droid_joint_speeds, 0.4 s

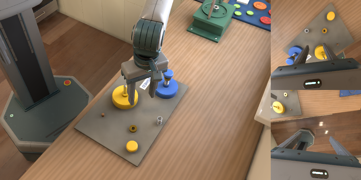R joints 113 49 -85 115 -66 103 -111, 497 -250 1172, 0 0 -100, 0 -100 0, 128. L joints 93 23 -97 81 -86 85 -140, 687 115 950, -1 0 -100, -30 -95 0, 64. Torso joints 705. Camera 1029 -264 1624, -44 44 -78, 68 73 4

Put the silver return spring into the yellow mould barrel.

[0.00, 0.00, 0.00, 0.00, 0.00, 0.00, 0.00, 0.00, -0.08, -0.25, 0.01, -0.75, -0.01, 0.00, -0.29, 0.73, 0.000]
